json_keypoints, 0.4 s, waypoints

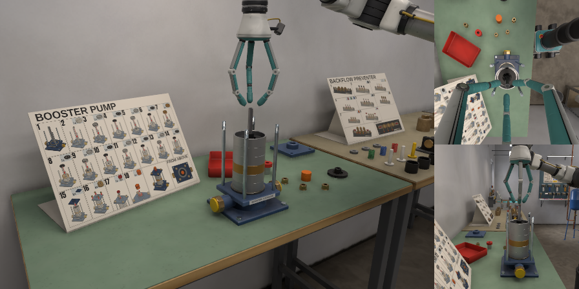R 490 207 293, 0 0 -100, -82 57 0, 32, tips 0 -22 200, 19 11 200, -19 11 200. Camera -149 811 458, 75 -58 -31, -61 -79 1
{"arm": {"points": [489.7, 207.8, 412.9, 510.8, 192.7, 292.9, 468.6, 222.2, 292.8], "thumb": [0.0, -22.4, 199.8], "index": [19.2, 11.0, 199.8], "middle": [-19.1, 10.9, 199.9]}}

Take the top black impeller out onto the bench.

{"arm": {"points": [488.1, 209.8, 328.1, 509.0, 195.4, 208.1, 467.1, 224.6, 208.2], "thumb": [0.0, -21.7, 199.4], "index": [19.1, 11.0, 199.9], "middle": [-19.4, 11.0, 200.0]}}
